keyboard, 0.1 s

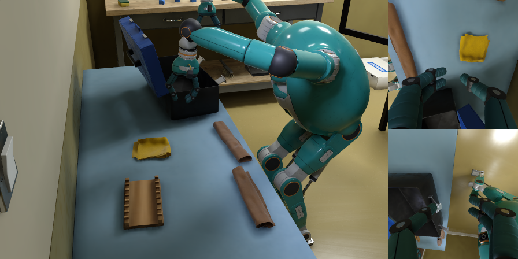R 62 587 1888, 4 94 -35, 93 9 36, 60, tips 0 -40 146, 12 38 147, -12 37 147. L -46 606 1247, -14 99 -1, -98 -14 -14, 26, tips 0 22 145, 12 -21 146, -12 -21 146. Base. Camera 788, 0 51 86, 100 0 0

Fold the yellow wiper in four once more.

L> a6 f13 s4 l1
